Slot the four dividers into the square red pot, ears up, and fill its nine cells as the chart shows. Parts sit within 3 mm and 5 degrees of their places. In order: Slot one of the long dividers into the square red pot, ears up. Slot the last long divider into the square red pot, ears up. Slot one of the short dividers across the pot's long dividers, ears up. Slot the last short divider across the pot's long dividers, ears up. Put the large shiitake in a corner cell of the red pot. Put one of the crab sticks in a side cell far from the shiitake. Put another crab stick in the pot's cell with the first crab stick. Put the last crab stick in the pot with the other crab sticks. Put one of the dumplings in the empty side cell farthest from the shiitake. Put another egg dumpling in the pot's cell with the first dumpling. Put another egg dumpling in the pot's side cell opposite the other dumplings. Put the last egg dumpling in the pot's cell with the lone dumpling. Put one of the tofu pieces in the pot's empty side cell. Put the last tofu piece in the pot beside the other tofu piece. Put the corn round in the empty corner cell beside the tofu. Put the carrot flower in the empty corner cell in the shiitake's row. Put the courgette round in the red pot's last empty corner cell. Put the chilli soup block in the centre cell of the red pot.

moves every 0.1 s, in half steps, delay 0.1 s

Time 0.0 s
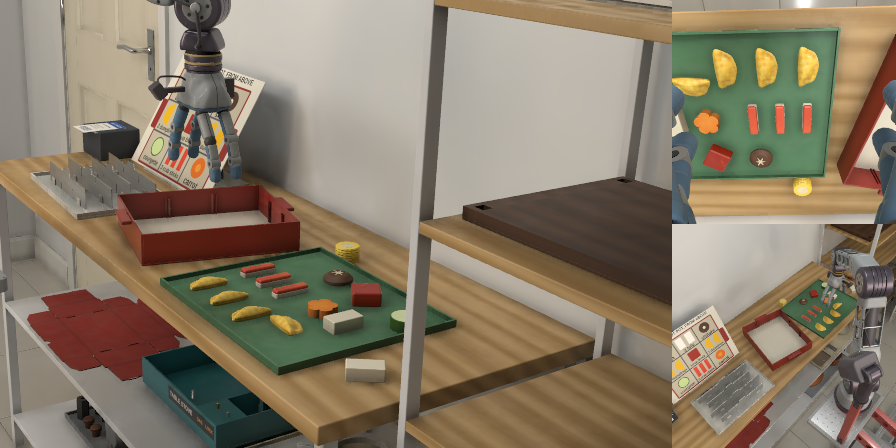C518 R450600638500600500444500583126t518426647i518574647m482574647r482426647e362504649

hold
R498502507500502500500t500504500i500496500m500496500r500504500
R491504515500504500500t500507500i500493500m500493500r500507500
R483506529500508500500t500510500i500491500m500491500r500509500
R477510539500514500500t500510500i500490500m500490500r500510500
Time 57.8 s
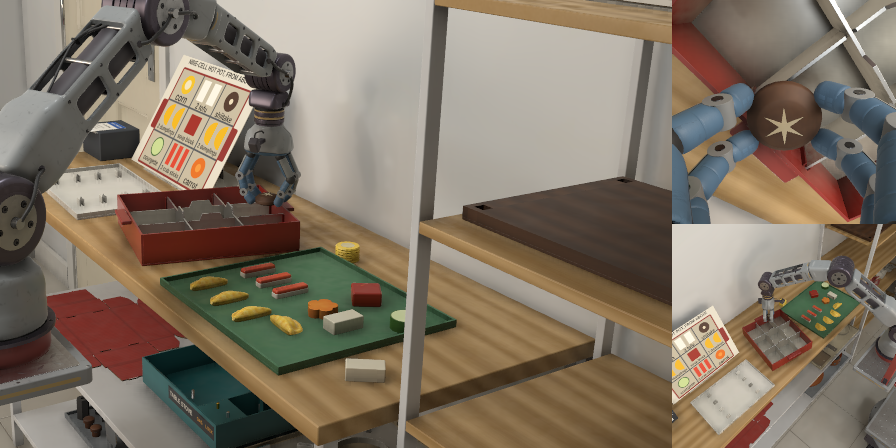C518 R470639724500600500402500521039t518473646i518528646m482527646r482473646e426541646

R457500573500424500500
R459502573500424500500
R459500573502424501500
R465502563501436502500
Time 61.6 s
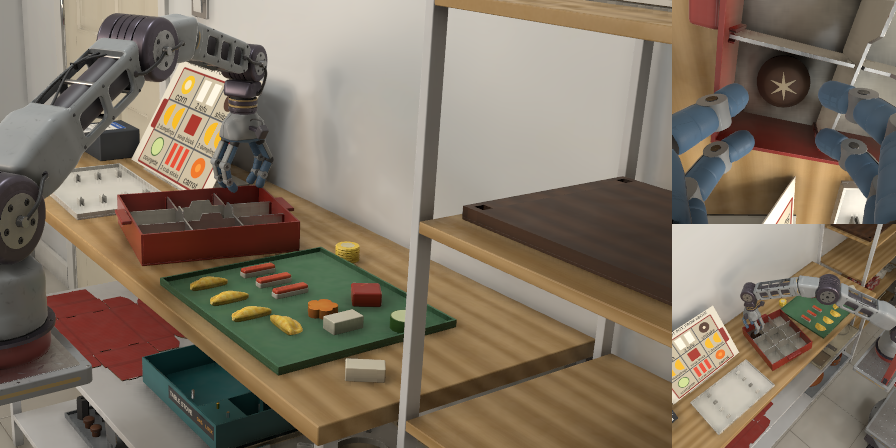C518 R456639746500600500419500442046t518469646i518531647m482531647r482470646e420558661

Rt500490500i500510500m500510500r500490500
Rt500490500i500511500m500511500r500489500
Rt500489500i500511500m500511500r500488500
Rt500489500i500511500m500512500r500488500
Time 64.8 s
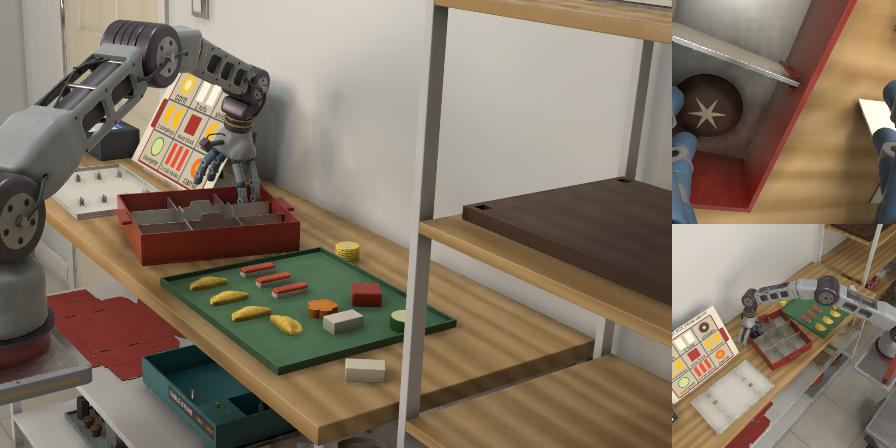C518 R447648755484597515429478567126t518426647i518574647m482574647r482426647e421562662

hold
hold
hold
R497500503
R495500505
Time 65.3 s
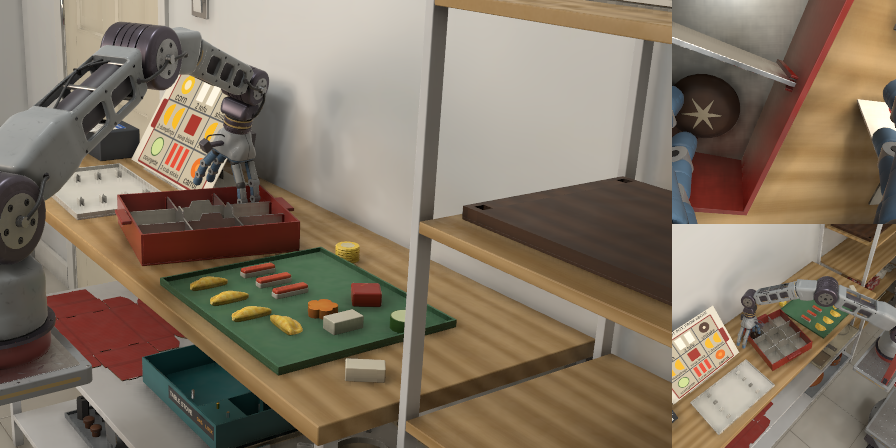C518 R446648756484597515429478567126t518426647i518574647m482574647r482426647e420562663

R495500503
R498498501
R500490500
R502478499
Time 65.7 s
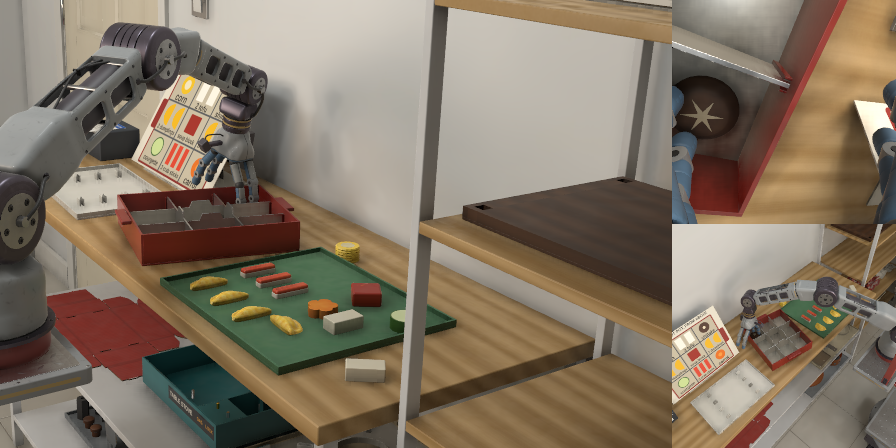C518 R446648756484598515429478567126t518426647i518574647m482574647r482426647e420562663

R503460497
R501448498
R500450500
R500462500
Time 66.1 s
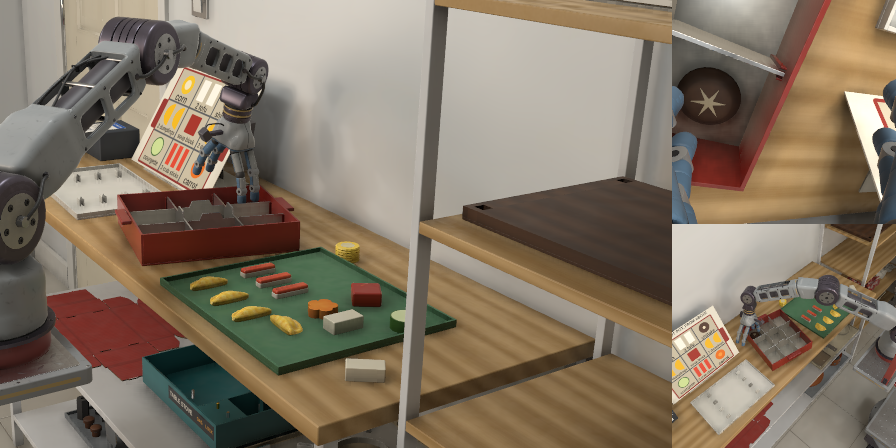C518 R446640756484597515429478567126t518426647i518574647m482574647r482426647e420559661

R500478500
hold
hold
hold
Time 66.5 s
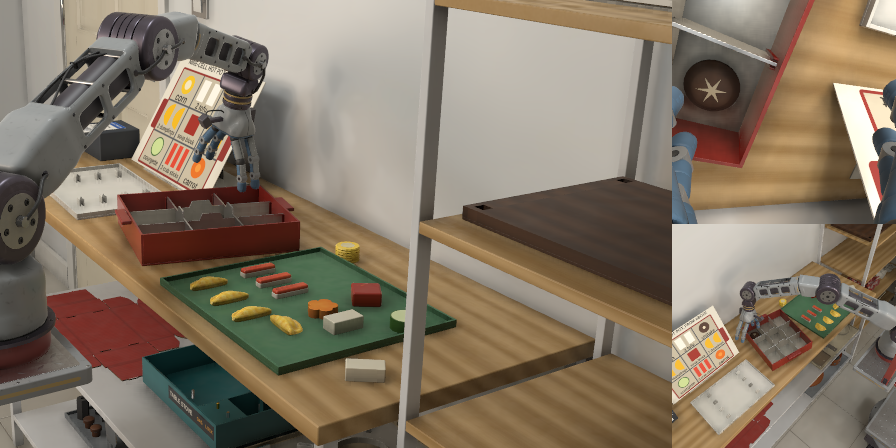C518 R446636756484597515429478567126t518426647i518574647m482574647r482426647e420558661

hold
R503500487t500504500i500497500m500497500r500504500
R508502469499502498500t500507500i500493500m500493500r500507500
R517500440497504497500t500510500i500491500m500491500r500510500
R522502416495506495500t500510499i500490499m500490499r500510499
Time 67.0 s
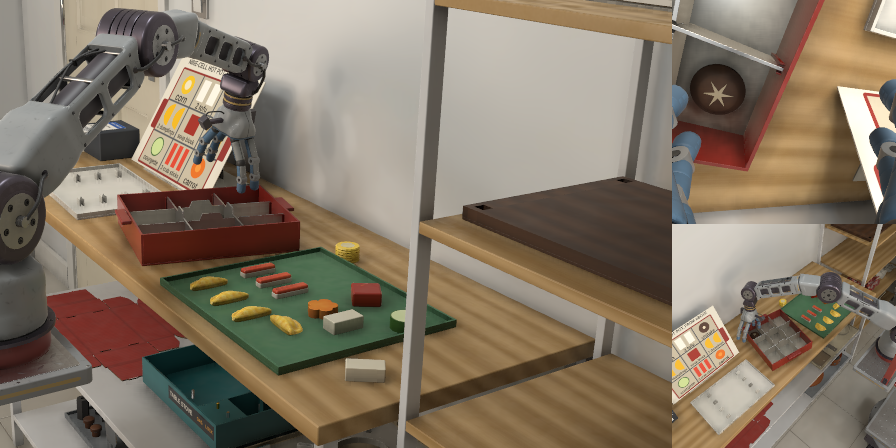C518 R447636752485598515430478568121t518432647i518568647m482568647r482432647e420552657

R527502396495508495500t500509499i500490499m500490499r500510499
R527504390495508495500t500507500i500490500m500490500r500510500
R531504387493508496500t500506500i500490500m500490500r500510500
R529504387492508494500t500506500i500489500m500489500r500511500
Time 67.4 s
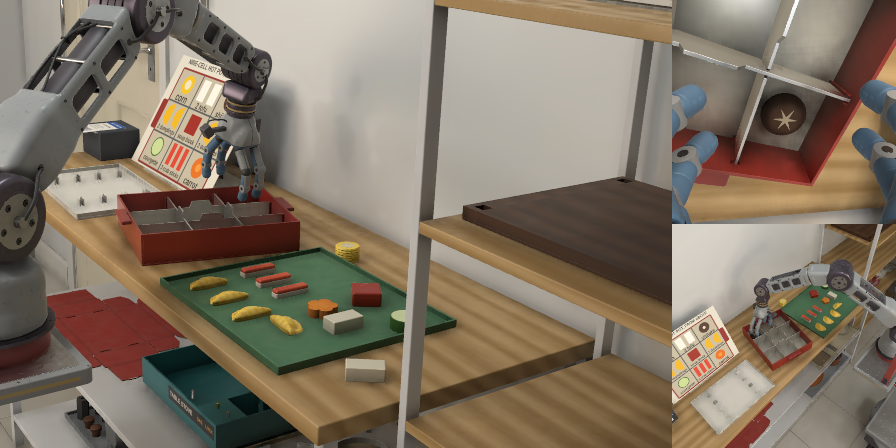C518 R452637734488598513432482572099t518442646i518557647m482557647r482443646e420539648

R531504387492508494500t500506500i500489500m500489500r500511500
R529504387492508494500t500507500i500489500m500489500r500511500
R529504389493508496500t500508500i500489500m500489500r500511500
R529504389493508496500t500508500i500488500m500488500r500512500
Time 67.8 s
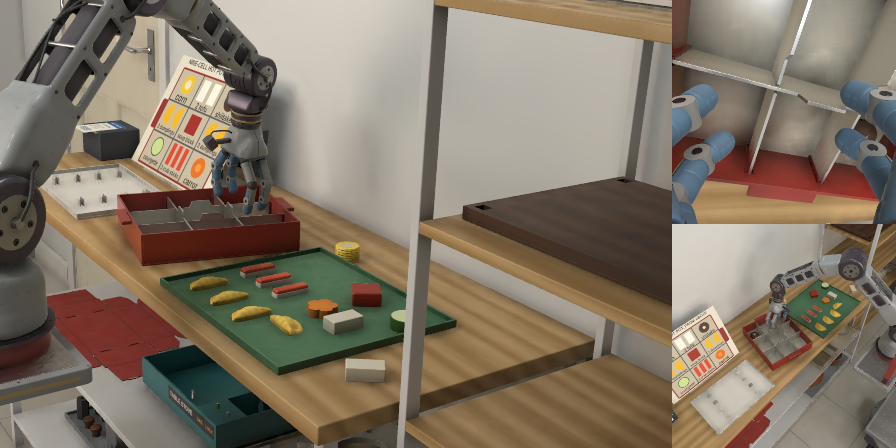C518 R459638708493599509437489577075t518451646i518542647m482542647r482458647e420525633

R531504389492508494500t500509500i500488500m500488500r500512500
R529504389492508494500t500509500i500488500m500488500r500512500
R529504387492508494500t500509500i500489500m500489500r500511500
R530504391493508496500t500510500i500495500m500495500r500505500
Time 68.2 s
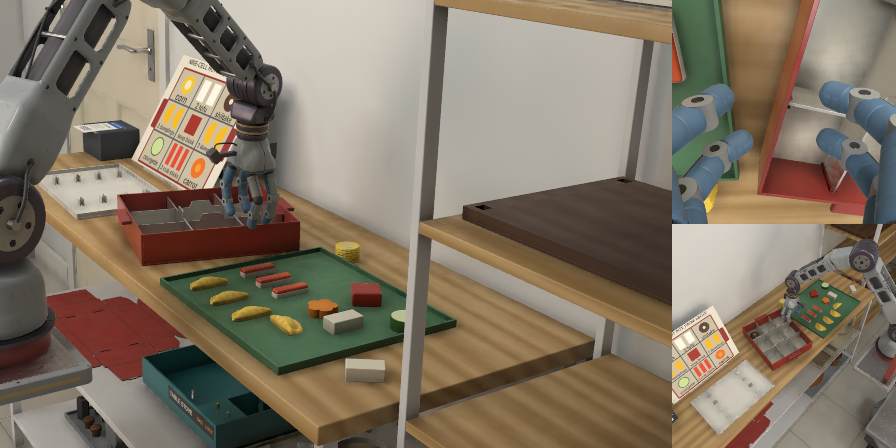C518 R465639686497600505441494580049t518463646i518528647m482528647r482472647e420518622

R525504407493506496500t500510500i500496500m500496500r500504500
R520504427493504498500i500499500m500499500r500501500
R512502451495504497500t500506498i500487496m500486496r500513496
R507500471t500501500i500499500m500499500r500501500
